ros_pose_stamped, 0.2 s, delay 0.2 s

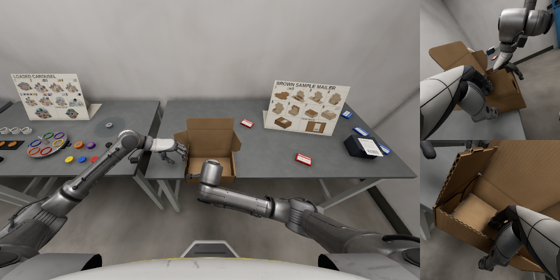R 472 4 23, -9 0 -100, 99 -7 -9, 82, tips 11 2 134, 25 99 135, 6 100 135, -11 101 131. L 512 154 118, -4 -31 -95, -26 92 -29, 38, tips 14 -24 134, 25 -79 135, 6 -77 135, -11 -79 131. Base. Head 0 50. Camera 127 1 722, 64 0 -77, 0 -100 0
right_pose: {position: {x: 0.4719, y: 0.0042, z: 0.0229}, orientation: {x: -0.731, y: -0.681, z: 0.035, w: 0.031}}
right_gripper: {position: 0.0818}
right_thumb: {thumb_x: 0.0106, thumb_y: 0.0015, thumb_z: 0.1339}
right_index: {index_x: 0.0253, index_y: 0.0994, index_z: 0.1354}
right_middle: {middle_x: 0.0064, middle_y: 0.0997, middle_z: 0.1352}
right_ring: {ring_x: -0.0114, ring_y: 0.1005, ring_z: 0.1314}
left_pose: {position: {x: 0.5115, y: 0.1542, z: 0.1179}, orientation: {x: 0.125, y: -0.980, z: 0.152, w: 0.039}}
left_gripper: {position: 0.0382}
left_thumb: {thumb_x: 0.0141, thumb_y: -0.0235, thumb_z: 0.1342}
left_index: {index_x: 0.0251, index_y: -0.0791, index_z: 0.1352}
left_middle: {middle_x: 0.0061, middle_y: -0.0767, middle_z: 0.1354}
left_ring: {ring_x: -0.0113, ring_y: -0.0786, ring_z: 0.1312}
base: {forward: 0.0000, left: 0.0000, turn_left: 0.000}
head: {pan: 0.000, tilt: 0.872}

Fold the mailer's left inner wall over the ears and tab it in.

right_pose: {position: {x: 0.4707, y: 0.0028, z: 0.0108}, orientation: {x: -0.728, y: -0.682, z: 0.049, w: 0.051}}
right_gripper: {position: 0.0904}
right_thumb: {thumb_x: 0.0110, thumb_y: 0.0016, thumb_z: 0.1340}
right_index: {index_x: 0.0253, index_y: 0.1004, index_z: 0.1354}
right_middle: {middle_x: 0.0084, middle_y: 0.1166, middle_z: 0.1362}
right_ring: {ring_x: -0.0114, ring_y: 0.1002, ring_z: 0.1314}
left_pose: {position: {x: 0.5170, y: 0.1104, z: 0.0761}, orientation: {x: 0.041, y: -0.989, z: 0.141, w: -0.006}}
left_gripper: {position: 0.0385}
left_thumb: {thumb_x: 0.0138, thumb_y: -0.0236, thumb_z: 0.1342}
left_index: {index_x: 0.0251, index_y: -0.0781, index_z: 0.1353}
left_middle: {middle_x: 0.0066, middle_y: -0.0780, middle_z: 0.1354}
left_ring: {ring_x: -0.0113, ring_y: -0.0785, ring_z: 0.1312}
